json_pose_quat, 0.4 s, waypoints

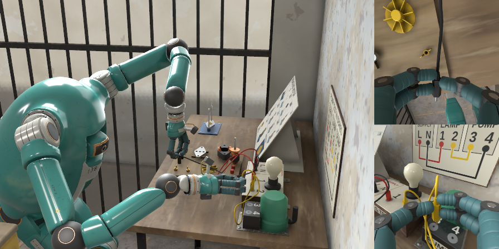R 677 -136 132, 86 50 -12, 51 -84 17, 4, tips 0 -12 130, 12 8 130, -12 11 131. L 416 107 77, 3 3 -100, -26 -96 -4, 4, tips 0 12 130, 12 -8 131, -12 -10 131. Base. Camera 777 -1304 778, -21 91 -37, 98 22 -1
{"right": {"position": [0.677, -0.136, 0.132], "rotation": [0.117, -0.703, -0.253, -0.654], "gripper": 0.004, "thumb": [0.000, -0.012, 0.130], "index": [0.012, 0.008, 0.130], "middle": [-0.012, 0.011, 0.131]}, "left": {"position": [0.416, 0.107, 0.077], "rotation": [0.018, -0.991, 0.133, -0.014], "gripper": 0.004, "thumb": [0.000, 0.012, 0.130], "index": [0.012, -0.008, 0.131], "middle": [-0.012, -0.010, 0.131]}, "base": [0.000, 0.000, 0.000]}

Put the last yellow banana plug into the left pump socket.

{"right": {"position": [0.700, -0.127, 0.114], "rotation": [0.091, -0.723, -0.145, -0.669], "gripper": 0.000, "thumb": [0.000, 0.002, 0.120], "index": [0.012, -0.002, 0.124], "middle": [-0.012, -0.003, 0.123]}, "left": {"gripper": 0.000, "thumb": [0.000, -0.002, 0.120], "index": [0.012, 0.004, 0.124], "middle": [-0.012, 0.004, 0.123]}}
